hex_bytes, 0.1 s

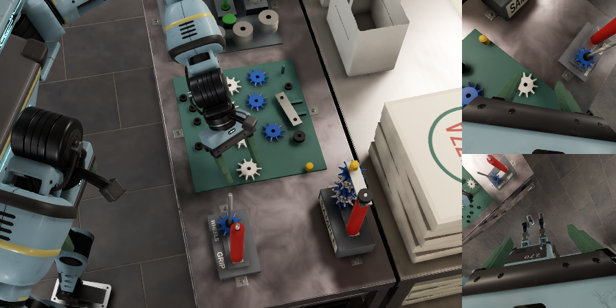R -231 931 461, 0 100 0, -21 0 -98, 110. L 29 1287 742, 33 84 -42, -79 0 -62, 68. Base. Camera 1334, 0 86 52, 100 0 0

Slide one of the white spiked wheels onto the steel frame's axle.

8008008008008008000007DC7A08168187FC7ED619800800800
